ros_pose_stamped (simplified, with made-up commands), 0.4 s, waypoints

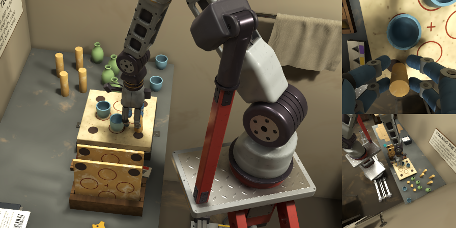R 558 269 888, 1 -5 -100, 92 -38 3, 21, tips 19 -19 147, 18 18 147, -18 20 147, -18 -20 147. Base. Camera -536 567 2054, 66 -26 -70, -27 -96 9
pose: {position: {x: 0.5582, y: 0.2693, z: 0.8881}, orientation: {x: 0.831, y: 0.556, z: -0.009, w: 0.022}}
gripper: {position: 0.0207}
thumb: {thumb_x: 0.0186, thumb_y: -0.0185, thumb_z: 0.1466}
index: {index_x: 0.0184, index_y: 0.0182, index_z: 0.1466}
middle: {middle_x: -0.0184, middle_y: 0.0199, middle_z: 0.1467}
ring: {ring_x: -0.0184, ring_y: -0.0196, ring_z: 0.1469}
base: {forward: 0.0000, left: 0.0000, turn_left: 0.000}

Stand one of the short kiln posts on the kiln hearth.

pose: {position: {x: 0.5504, y: 0.2716, z: 0.8843}, orientation: {x: 0.840, y: 0.541, z: -0.012, w: 0.019}}
gripper: {position: 0.0205}
thumb: {thumb_x: 0.0186, thumb_y: -0.0182, thumb_z: 0.1469}
index: {index_x: 0.0184, index_y: 0.0183, index_z: 0.1469}
middle: {middle_x: -0.0184, middle_y: 0.0124, middle_z: 0.1447}
ring: {ring_x: -0.0184, ring_y: -0.0116, ring_z: 0.1450}
base: {forward: -0.0001, left: 0.0000, turn_left: 0.000}
